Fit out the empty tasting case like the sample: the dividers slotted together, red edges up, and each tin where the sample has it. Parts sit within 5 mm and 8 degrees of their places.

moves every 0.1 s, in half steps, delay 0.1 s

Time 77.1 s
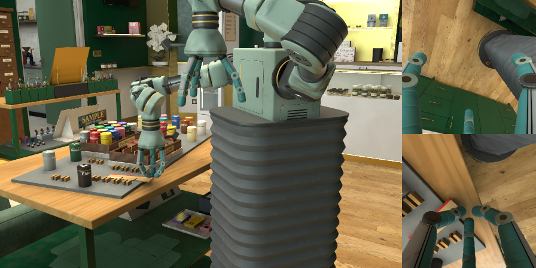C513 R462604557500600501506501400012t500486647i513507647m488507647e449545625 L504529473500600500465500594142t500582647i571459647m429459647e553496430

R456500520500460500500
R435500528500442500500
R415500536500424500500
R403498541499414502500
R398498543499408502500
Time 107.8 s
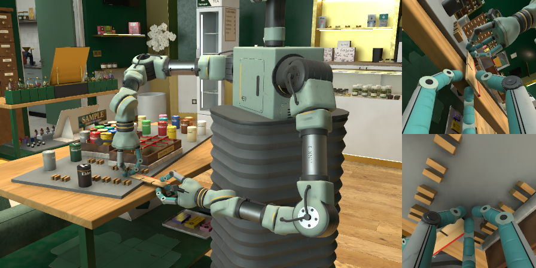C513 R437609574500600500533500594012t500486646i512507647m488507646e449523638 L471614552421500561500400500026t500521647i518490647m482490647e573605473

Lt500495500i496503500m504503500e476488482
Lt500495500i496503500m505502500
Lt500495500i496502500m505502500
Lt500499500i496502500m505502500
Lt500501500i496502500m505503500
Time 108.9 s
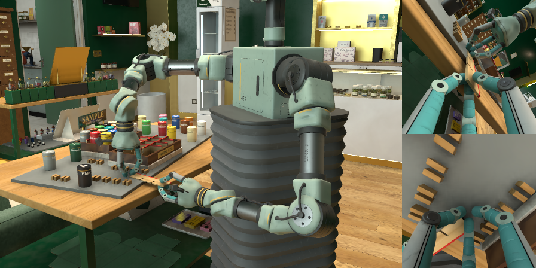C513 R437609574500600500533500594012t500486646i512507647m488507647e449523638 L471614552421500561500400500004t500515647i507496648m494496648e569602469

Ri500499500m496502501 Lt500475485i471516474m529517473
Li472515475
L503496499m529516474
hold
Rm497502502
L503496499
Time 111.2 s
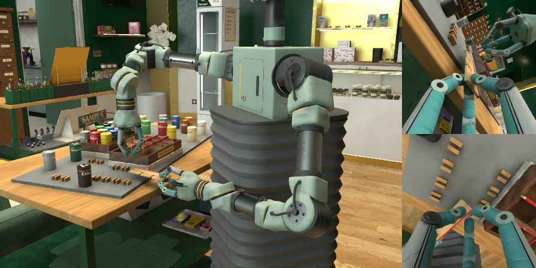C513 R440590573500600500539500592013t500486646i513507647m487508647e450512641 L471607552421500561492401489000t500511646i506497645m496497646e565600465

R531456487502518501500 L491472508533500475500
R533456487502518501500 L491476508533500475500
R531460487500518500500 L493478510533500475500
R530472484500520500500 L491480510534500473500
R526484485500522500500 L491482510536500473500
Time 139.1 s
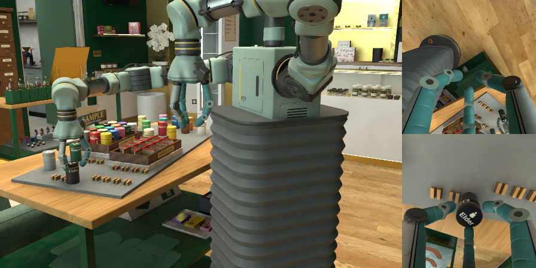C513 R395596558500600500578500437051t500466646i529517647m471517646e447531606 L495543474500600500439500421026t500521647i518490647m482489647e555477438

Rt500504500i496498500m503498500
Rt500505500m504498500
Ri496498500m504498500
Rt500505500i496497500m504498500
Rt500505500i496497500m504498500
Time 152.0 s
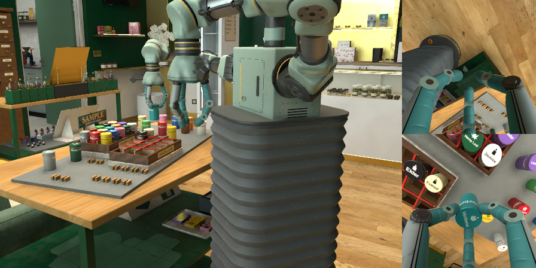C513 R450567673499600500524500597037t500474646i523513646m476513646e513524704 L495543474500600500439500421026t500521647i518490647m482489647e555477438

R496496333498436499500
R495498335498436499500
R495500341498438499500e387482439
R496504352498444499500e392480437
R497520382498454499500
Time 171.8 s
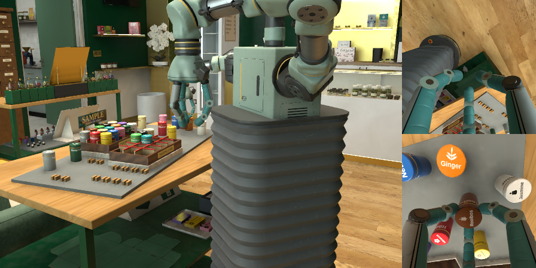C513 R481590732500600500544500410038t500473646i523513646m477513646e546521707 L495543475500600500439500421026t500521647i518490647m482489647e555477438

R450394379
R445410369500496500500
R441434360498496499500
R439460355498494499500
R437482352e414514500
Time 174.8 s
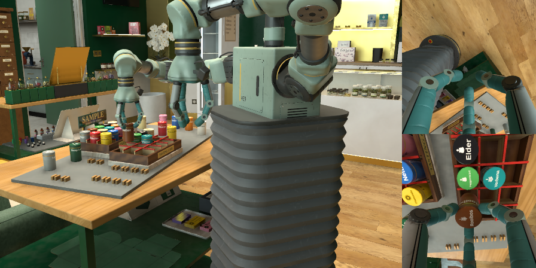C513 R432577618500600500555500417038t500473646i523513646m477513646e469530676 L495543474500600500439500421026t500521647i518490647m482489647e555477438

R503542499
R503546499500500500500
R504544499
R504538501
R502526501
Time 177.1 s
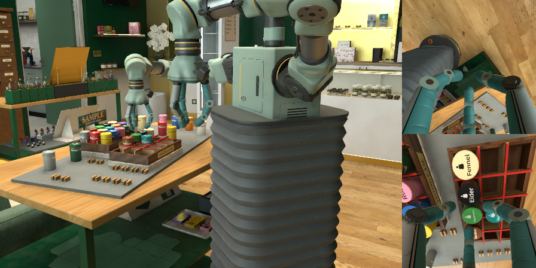C513 R440581639500600501548501413051t500466647i529517647m471517646e486528691 L495543474500600500439500421026t500521647i518490647m482489647e555477438

R564496648500516500500
R565496646500516500500e627446544
R567496647500516500500e625456535
R566496649500516500500e616464524
R566496649500516500500
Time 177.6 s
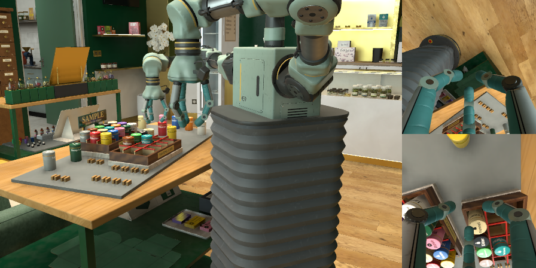C513 R452581670500600500538500408051t500466647i529517647m471517646e514516704 L495543474500600500439500421026t500521647i518490647m482489647e555477438

R566498649501518498500
R565498646503518499500
R565496646502516501500
R565496646502516501500e561484498
R566496649500516500500e547490498
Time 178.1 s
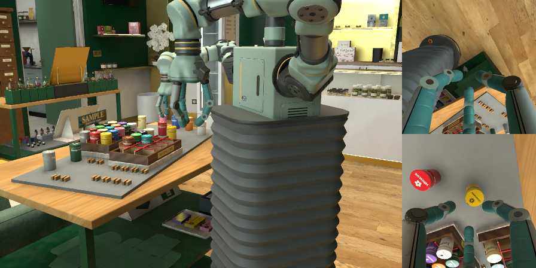C513 R464581698500600500527500404051t500466647i529517647m471517646e534509706 L495543475500600500439500421026t500521647i518490647m482489647e555477438

R564496648500516500500e534498498
R564498648500516500500e517500499
R565502646502516501500e508508500
R561518639502516501500
R555532624502514501500
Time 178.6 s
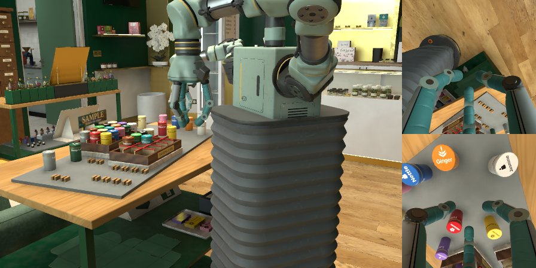C513 R478581733500600499515499401051t500466647i529517647m471517646e542509706 L495543475500600500439500421026t500521647i518490647m482489647e555477438

R543540595502510501500
R530536566503508499500
R518522535
hold
hold
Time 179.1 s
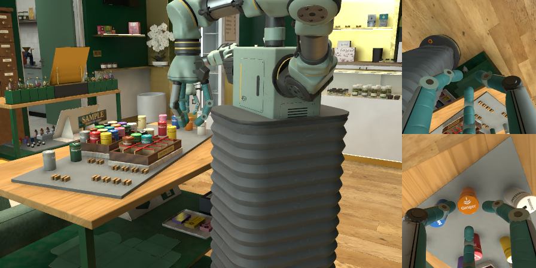C513 R486588752500600499507499400051t500466647i529517647m471517646e537514707 L495543475500600500439500421026t500521647i518490647m482489647e555477438

hold
hold
R503516499499502502500
R503534499499504502500
R501544498
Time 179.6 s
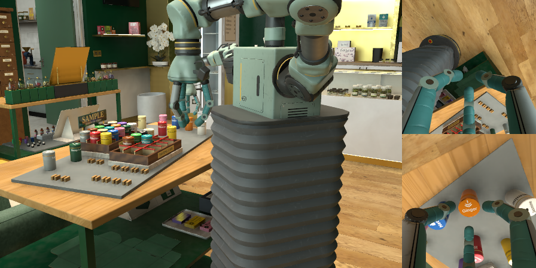C513 R486589753500600500507500400051t500466647i529517647m471517646e537514707 L495543474500600500439500421026t500521647i518490647m482489647e555477438

R501538498500504500500
R501524498
hold
hold
hold
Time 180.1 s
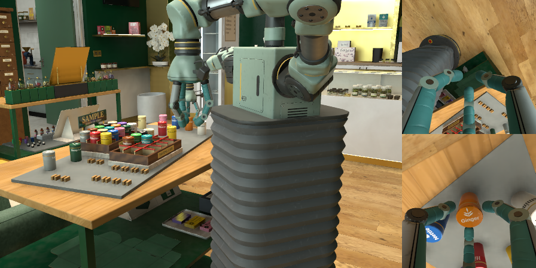C513 R486597753500600500504500400051t500466647i529517647m471517646e536518707 L495543475500600500439500421026t500521647i518490647m482489647e555477438

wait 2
Rt500506500i495498500m504498501
hold
Rt500506500i495497500m504498500
Rt500506500i496497500m505497500
Rt500501500i500499500m505497500
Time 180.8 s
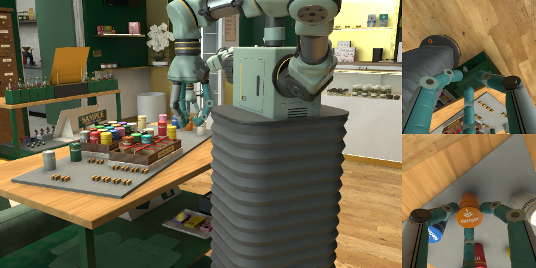C513 R486597753500600500504500400043t500471647i526515647m474515647e536518707 L495543475500600500439500421026t500521647i518490647m482489647e555477438

Rt500504498i496497498m504497498
Rt500510496i488493495m511493495
Rt500513495i484491493m513492493
R503488499m513492494
R501474496500498500500i486492494
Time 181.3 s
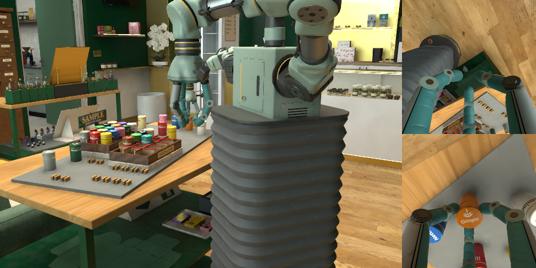C513 R486597753500600500504500400038t500473647i524514646m477514646e536518707 L495543475500600500439500421026t500521647i518490647m482489647e555477438

R497448484500492500500
R492418464500484500500e525458495
R484394436500470500500e536446492
R478384409500458500500t500512495i485491494m514492494
R470392388500446500500t500514495i484490493m516491493
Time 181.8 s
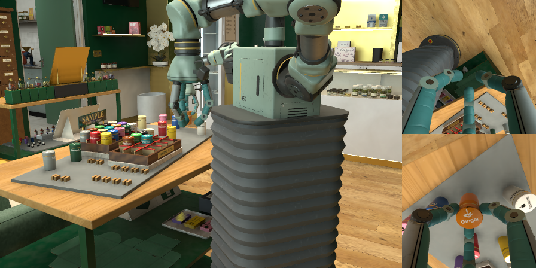C513 R485586749500600500512500401038t500474647i524514646m477514646e540512707 L495543475500600500439500421026t500521647i518490647m482489647e555477438

R465408372500438500500t500515494i482488492m517490492
R462432360499434502500t500516494i481488491m518489491
R460460353499430502500e502476494
R459482351498430499500e490492499
R460494349498428499500e474502502
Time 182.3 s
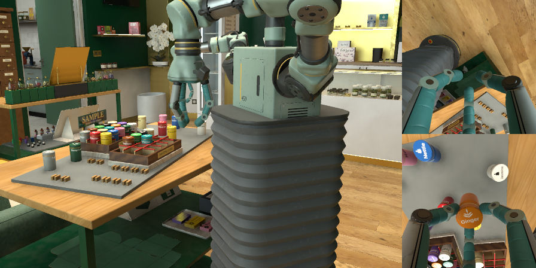C513 R477568722500600501553501415037t500474646i524514646m477514646e545500704 L495543474500600500439500421026t500521647i518490647m482489647e555477438

R460496349498428499500e459504504
R460496349497428501500e448510505
R460496349497428501500t500513495i484490493m515490493
R458498348497428501500t500511496i487491495m512492495
R460498349500428500500
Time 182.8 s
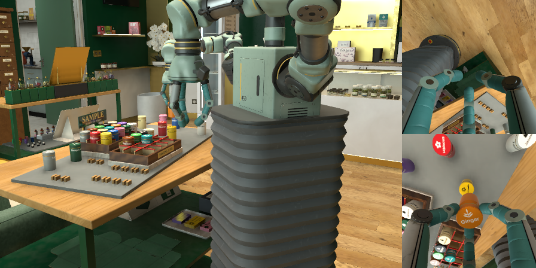C513 R469567691500600500588500453038t500474646i524514646m477514646e537501705 L495543475500600500439500421026t500521647i518490647m482489647e555477438

R458498348500428500500i486491494
R460496349500428500500
R460496349498428499500
R462498356497430501500
R465502365497436501500t500512495m513491494
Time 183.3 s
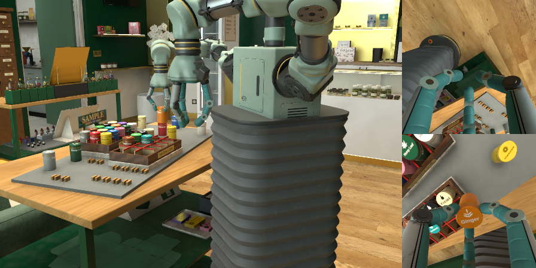C513 R460567659500600501600500504038t500474647i524514646m477514646e514509703 L495543474500600500439500421026t500521647i518490647m482489647e555477438

R470508388499446502500t500514495i483489492m515490493
R480514418500462500500t500515494i481488491m517489492
R488516450500476500500t500516493m518489491
Re474514483
R502504492t500511496i487491494m512492495
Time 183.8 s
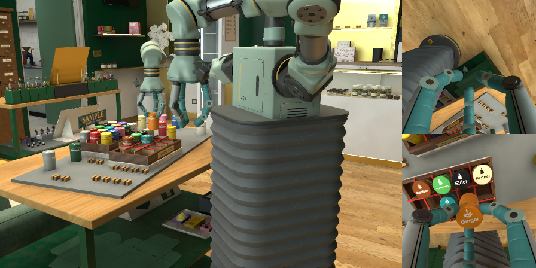C513 R454570637500600500592500540037t500474646i524514646m477514646e490529694 L494543474500600500439500421026t500521647i518490647m482489647e555477438

hold
hold
hold
R502516501
R502532501
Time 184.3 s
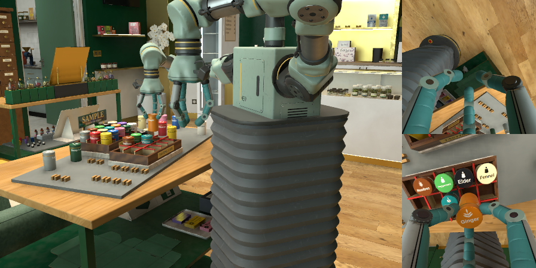C513 R454570636500600500591500542038t500474647i524514646m477514646e490529694 L495543474500600500439500421026t500521647i518490647m482489647e555477438

R504546501
R504546501
R504542501
R503540499
R503542499
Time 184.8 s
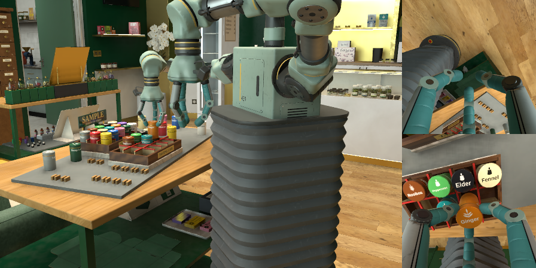C513 R453578636500600500591500541038t500474647i524514646m477514646e491530695 L495543474500600500439500421026t500521647i518490647m482489647e555477438

R503546499
R502544501
R502534501
R502520501
hold
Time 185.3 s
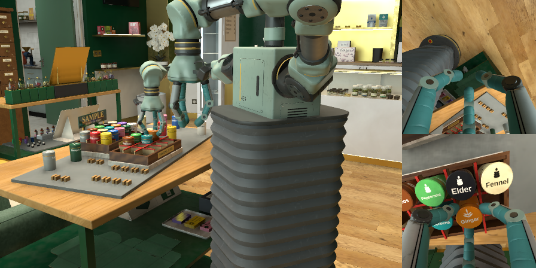C513 R453588636500600500591500541038t500474647i524514646m477514646e492532695 L495543474500600500439500421026t500521647i518490647m482489647e555477438

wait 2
Rt500509497i490493496m509494496
R503494499t500503499i496498499m503498499
R503492499t500499500i501500500m499500500
R503490499t500498500i502501500m498501500
R502488501t500497500i503501500m498502500
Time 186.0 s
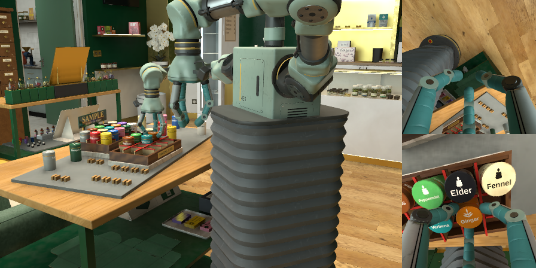C513 R453589636500600500591500541040t500472647i525515647m476514647e492532695 L495543474500600500439500421026t500521647i518490647m482489647e555477438

R504484501t500496500i503502500m497502500
R504468501t500495500i503502500m496502500
R504454499
R503452499
R503462499i501500500
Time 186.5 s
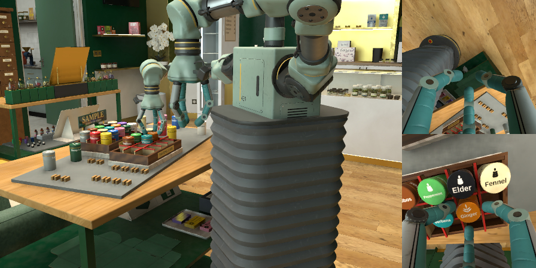C513 R453585636499600500591500541051t500466647i529517647m471517647e492531695 L495543474500600500439500421026t500521647i518490647m482489647e555477438

R502478501
R502488501
hold
hold
hold
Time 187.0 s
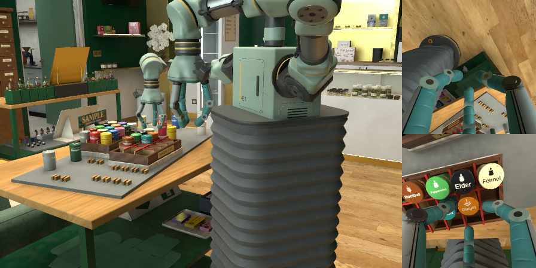C513 R453580636500600500591500541052t500466647i529517647m471517647e492530695 L495543474500600500439500421026t500521647i518490647m482489647e555477438

B502502503
B509509511
B519520523
B529531536
B536540546
B542546553
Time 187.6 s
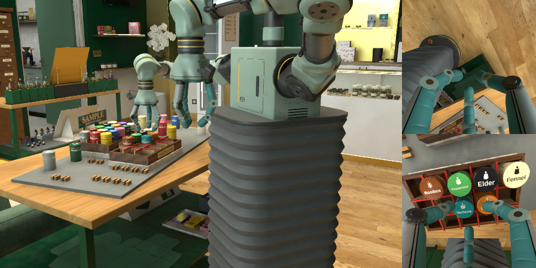C513 R447580623499600499589501546052t500466647i529517647m471517647e481531682 L497542464500600499444500417026t500521647i518490647m482489647e558477429

B544549556
B544549557
B541547554
B537541548
B530533538
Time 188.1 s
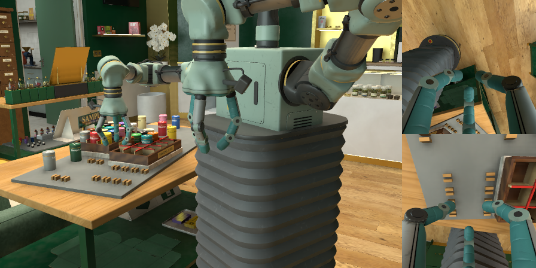C513 R428580568500600500578500562052t500466647i529517647m471517647e451530635 L507544420500600501460501408026t500521647i518490647m482489647e575477400

B521523527
B511512514
hold
hold
hold
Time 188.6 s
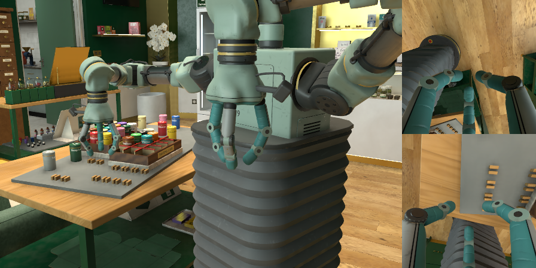C513 R424580543500600501573500569052t500466647i529517647m471517647e442530612 L515544403500600501468501405026t500521647i518490647m482489647e584477389

hold
hold
hold
hold
hold
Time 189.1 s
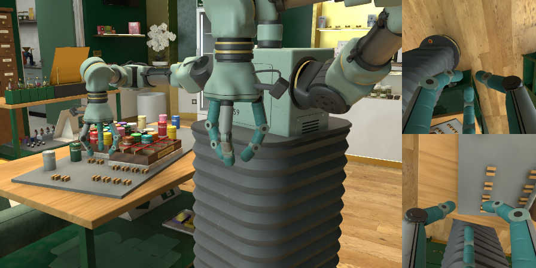C513 R424580544500600500573500568052t500466647i529517647m471517647e441531612 L514543404500600500468500405026t500521647i518490647m482489647e583477389

hold
hold
hold
hold
R494498506
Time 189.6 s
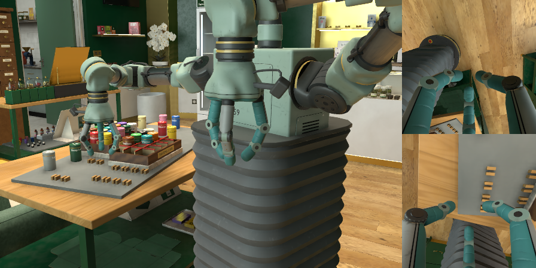C513 R424580545500600500573500568052t500466647i529517647m471517647e441530612 L515543404500600500468500405026t500521647i518490647m482489647e583477389

R479496519
R456496541
R431496560
R408498580
R394498590500498500500
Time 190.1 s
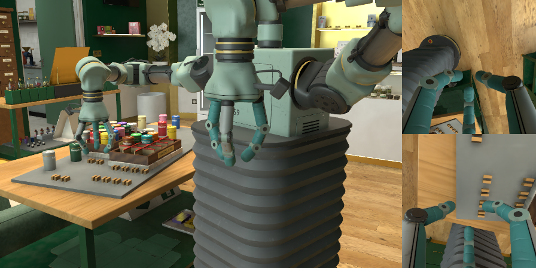C513 R417580549500600500573500568052t500466647i529517647m471517647e443527615 L515543404500600500468500405026t500521647i518490647m482489647e583477389

R386498596
R383496597
R383496599
R383496599
R385500598
